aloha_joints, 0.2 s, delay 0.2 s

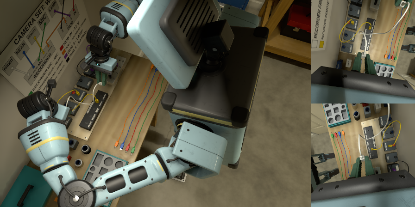R joints 110 14 -86 94 -82 77 -10, 439 61 226, -1 32 -95, 100 1 -1, 12. L joints 112 50 -90 93 -71 83 -46, 507 234 228, 0 -32 -95, -100 -1 1, 12. Torso joints 484. Base. Camera 74 460 1113, 13 -40 -91, -93 -36 3
[1.961, 0.878, -1.565, 1.631, -1.247, 1.442, -0.805, 0.11, 1.923, 0.238, -1.500, 1.636, -1.423, 1.338, -0.177, 0.11, 0.484, 0.000, 0.000, 0.000]

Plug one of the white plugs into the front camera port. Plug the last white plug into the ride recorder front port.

[1.834, 0.833, -1.486, 1.332, -1.054, 1.365, -1.107, 0.00, 1.797, 0.121, -1.450, 1.445, -1.460, 1.091, -0.287, 0.00, 0.484, 0.000, 0.000, 0.000]
